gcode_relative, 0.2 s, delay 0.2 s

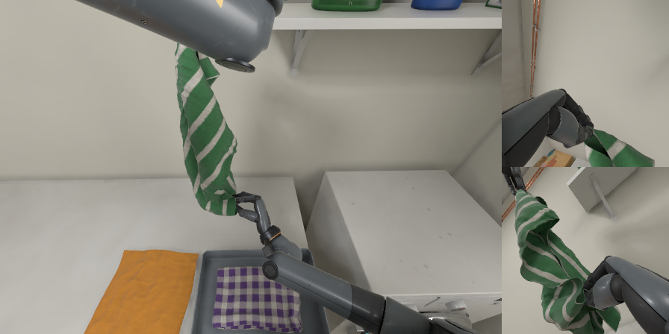R 537 118 1060, 23 97 -5, 85 -17 50, 0, tips 15 42 124, 24 51 125, 6 52 126, -13 47 121. L 565 186 1516, 41 49 -77, -50 -59 -64, 0, tips 17 -42 123, 24 -51 125, 6 -47 124, -13 -47 121. Base. Head 7 43. Camera 132 10 1595, 73 9 -68, 12 -99 0

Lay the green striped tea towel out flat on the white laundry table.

T1 G91 G1 X0.5 Y-5.0 Z15.9 A-4.8 B-5.6 C1.2 S0.0
T2 G91 G1 X-2.3 Y13.6 Z-7.9 A0.2 B-0.5 C-3.7 S0.0
